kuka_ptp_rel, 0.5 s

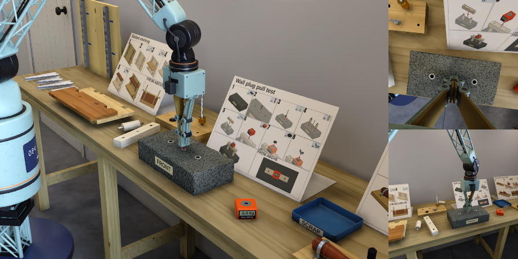R joints 18 36 103 0 41 -59, 752 -237 109, 0 0 -100, 66 -76 0, 0. Torso joints 45. Base. Camera 877 -1684 766, -6 92 -39, 100 7 1

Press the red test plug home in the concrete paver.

PTP_REL {A1 0.05, A2 1.37, A3 0.52, A4 0.00, A5 -1.84, A6 -0.05}
